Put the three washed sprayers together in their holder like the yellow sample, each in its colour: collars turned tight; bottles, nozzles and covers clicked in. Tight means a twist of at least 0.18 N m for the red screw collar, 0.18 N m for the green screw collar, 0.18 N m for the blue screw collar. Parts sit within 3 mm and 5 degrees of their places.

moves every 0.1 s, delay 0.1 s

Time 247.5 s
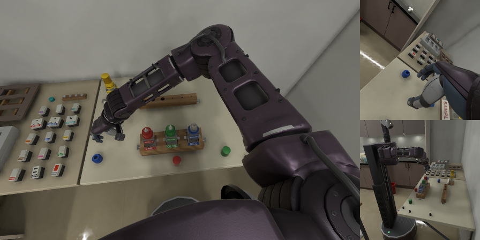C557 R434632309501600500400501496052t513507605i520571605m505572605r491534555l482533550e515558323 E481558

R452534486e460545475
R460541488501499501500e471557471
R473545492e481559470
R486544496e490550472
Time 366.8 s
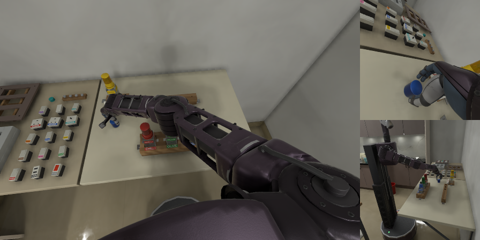C557 R421659347500600500420501560042t513512605i520566605m505566605r492534555l482532550e495588305 E481558

R500506499t500504500i500495500m500495500
Rt500504500i500495500m500495500
R500500499t500504500i500494500m500495500
Rt500505500i500494500m500495500
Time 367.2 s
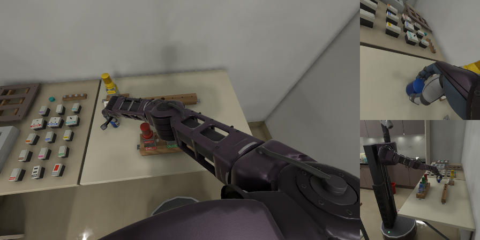C557 R421661347501600500420501560032t513516605i520561605m505561605r492534555l482532550e493590303 E481558

Rt500500499i500494500m500495500
Rt500506499i500497499m500498499
Rt501518496i499493498m500495498r500500498l500501499
Rt503528492i498490496m500491496l500500498
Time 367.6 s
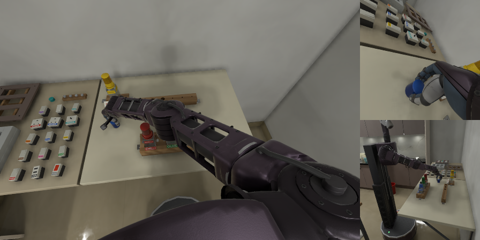C557 R421661347501600500420501560029t512517604i520558605m505558605r492534555l482533550e492590303 E481558

Rt503528491i498488496m500489496r500500497
R500491499500499500500t503524493i498487496l501500498
R502478499500497500500t502519495i499489497m499491497r500500498l501501498
R510465497500495500500r500500498
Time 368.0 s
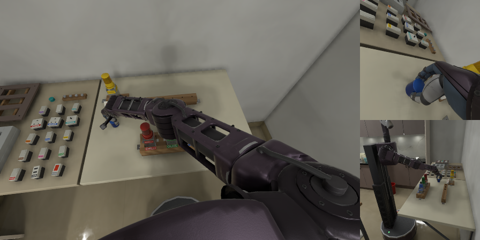C557 R421659347501600500419501559027t513519604i520558605m506558605r492534552l483533547e493589304 E481558

R521457495500493500500t502520494i499488497m500490497r500500498l500500498
R532456492500491500500t502523493i498487496m500489496r500500498l500500498
R541461489500490500500t503526492i498486496m500488496r500500498
R546466487499490500500t503527491i498485496m499487495r500500498l500500498
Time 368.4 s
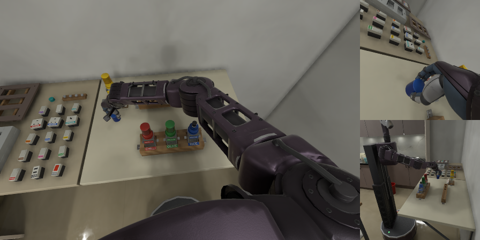C557 R430643345501600501414500551027t513519604i520558605m505558605r492534550l482533545e510583316 E481558

R549470486499490500500r500501498l500501498
R550473486499490500500
R550474487499490500500
R550474486499490500500
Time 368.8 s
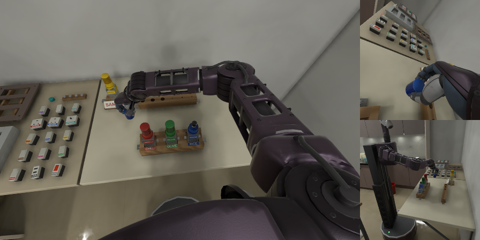C557 R449631340500600501408500539027t513519604i520558605m504558605r492535548l482534543e534576323 E481558

R550474486500490500500r500501499l500501500
R550474486500491499500
R550474487499490499500
R550474487499490500500e549477486
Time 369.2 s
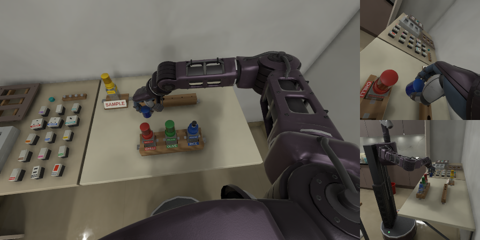C557 R469621334500600501404500527027t513519604i520558605m504558605r492535547l482535543e555570321 E481558

R550474487499490500500
R550475486499490500500
R550476486499490500500
R552482486500490500500
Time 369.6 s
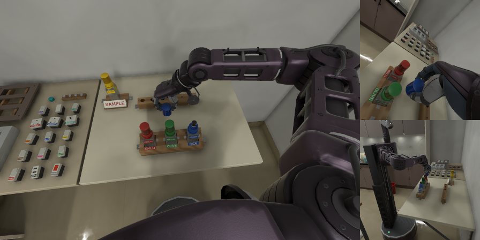C557 R490611329500600500401499513027t513519604i520558605m504558605r492536547l482535543e575561314 E481558

R553492486500490499500
R545509488500491499500
R531528492499491500500
R516538496499493500500
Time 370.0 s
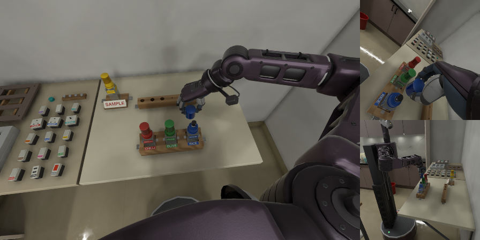C557 R509610324500600501400500500027t513519604i520558605m504558605r492536547l482535543e591559301 E481558

R505536499
R500526500500498499500
hold
hold
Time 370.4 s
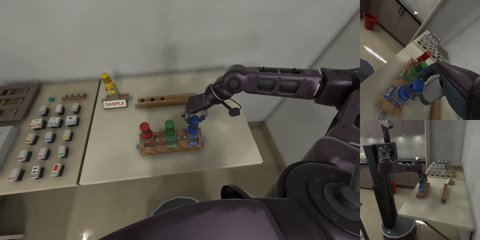C557 R512623323500600500400500494027t513519604i520558605m504558605r492536547l482535543e592563299 E481558

R500500499
hold
hold
R498500500
R497501500
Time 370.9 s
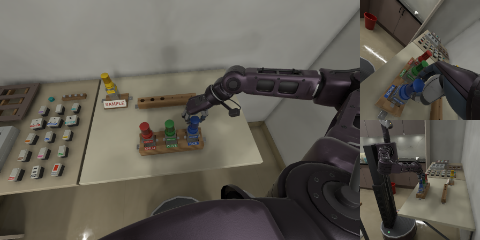C557 R512623324500600500400500494027t513519604i520558605m504558605r492536547l482535543e592563299 E481558

R498503500
R499505499
R499506499
R499506499
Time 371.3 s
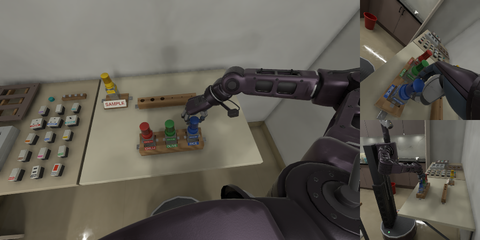C557 R511624324500600500400500494027t513519604i520558605m504558605r492536547l482535543e592564299 E481558

R499505500
R499503499
R499499499
hold
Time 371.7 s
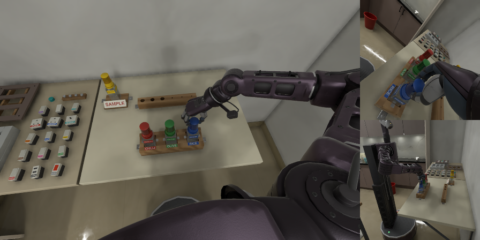C557 R511626324500600500400500494027t513519604i520558605m504557605r492536547l482535543e591564300 E481558

R499500500
hold
Rt502527491i497484495m501488495r499501500
hold
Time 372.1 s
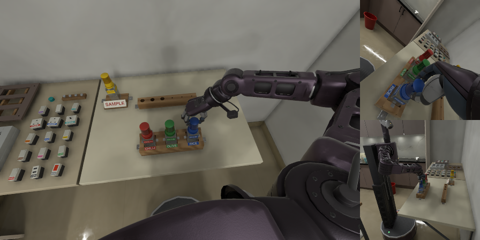C557 R511626324500600500400500494027t513519604i520558605m504557605r492536547l482535543e592564300 E481558

R499502500t503532488i497482494m500485494e500496500
R499507499m500486494
R500512499t502526492i499485496m500489496
R500513499t502530490i499484495m500488496
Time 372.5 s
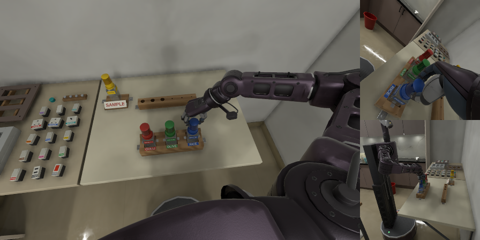C557 R511628324500600500400500495027t513518604i519557605m506557604r491536547l482535543e591565300 E481558

R500513500t503533487i499483494m499486494
Rt504534486i498482494m499485494
hold
R501508499
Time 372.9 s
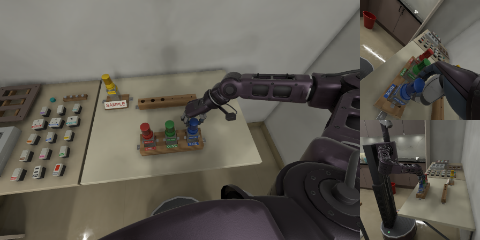C557 R511629325499600501400499495026t512518604i521556605m505557604r491536547l482535543e591566301 E481558

R501506499
hold
hold
R500504500t504531489i497485496m499487496
R500503500t503526492i497487497m500489497
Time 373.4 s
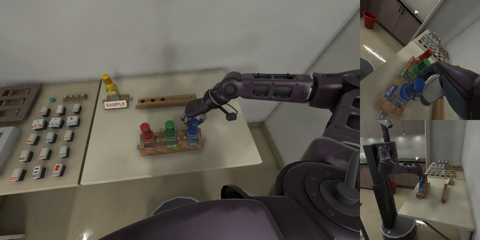C557 R511628324499600500400499495026t512518604i521557605m505557604r491536547l482535543e591565300 E481558

Rt502522494i497489497m500491497
Rt502519495i498490497m500492498
Rt502517496i499491498m500493498
Rt501516496i499492498m500494498
Rt501515497m500495499
R499500500500500500500
hold
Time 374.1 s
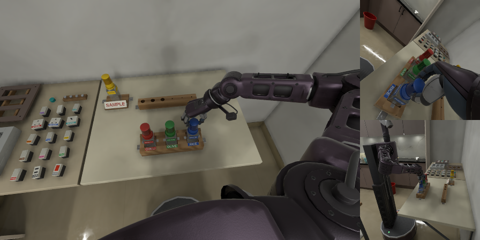C557 R511628324500600500400500494027t512518604i520558605m505557604r491536547l482535543e591565300 E481558

hold
hold
R499500500
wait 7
R499502499500499500500t500512498i499494499m500495499
R500504499t500505500i500498500m500498500
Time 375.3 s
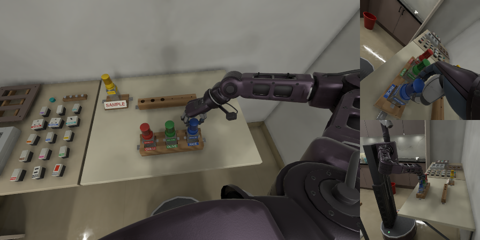C557 R511628324499600500400499494028t512517604i520558605m505558605r491536547l482535543e591565300 E481558

R500504500500499499500t500499500i500501500m500501500
R500504500500500499500t500497500i500503500m500503500
Rt500495500i500505500m500505500
Rt500493500i500509500m500509500r500500502l500500502
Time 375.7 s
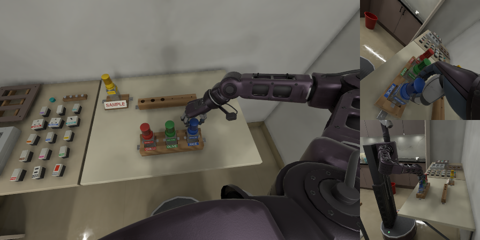C557 R511629324500600500400500494032t512515605i520560605m505560605r491536547l482535543e591565300 E481558

Rt500496500i500507500m500507501r500498505l500498504
Rt500499500i500504500r500499503l500499503
Rm500501500r500499505l501498504
R499491499500501500500r500499504l501499503
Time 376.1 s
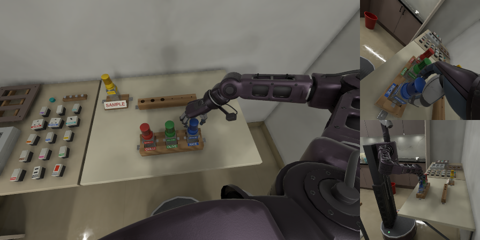C557 R511629324500600500400500494044t512511605i520568606m505567606r491535551l482534547e591566300 E481558

R499477499500503500500
R504464503500506500500
R512457511500510500500r500500501l500500501
R521458519500513500500
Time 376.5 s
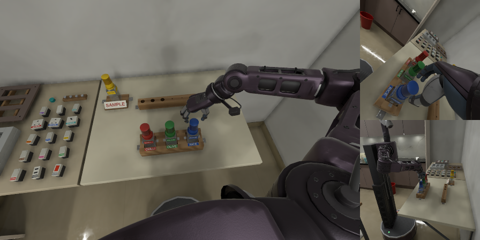C557 R513619325500600500400500500044t512511605i520568606m505567605r491534555l482533549e593563298 E481558

R528467525500513500500
R528482525500512500500
R521499520500509499500
R512508512500506499500
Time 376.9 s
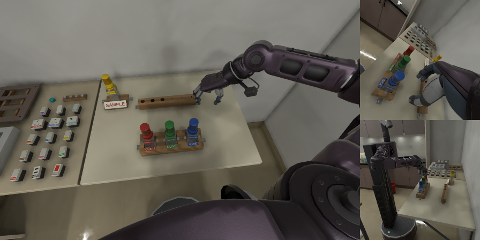C557 R523608334499600500401499517044t512511605i520568606m505567605r491534555l482533550e598558292 E481558

R505507505
R501502501500501500500
hold
hold
hold
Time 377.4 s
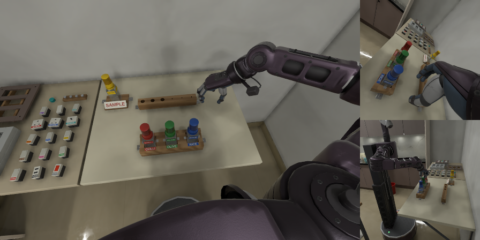C557 R526610337500600500402500521044t512511605i520568606m505567605r491534555l482533550e599558291 E481558

R498500499
hold
hold
hold
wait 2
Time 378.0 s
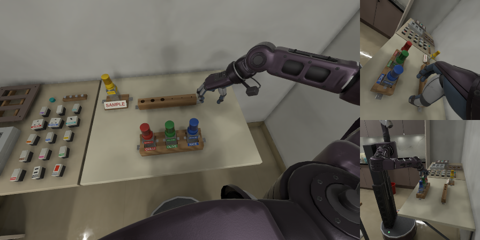C557 R526610337500600500402500521044t512511605i520568606m505567605r491534555l482533550e598558291 E481558

hold
hold
hold
hold
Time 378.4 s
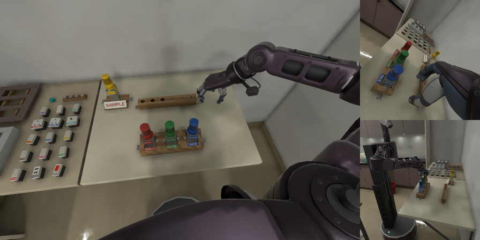C557 R525610337500600500402500521044t512511605i520568606m505567605r491534555l482533550e598558291 E481558

done
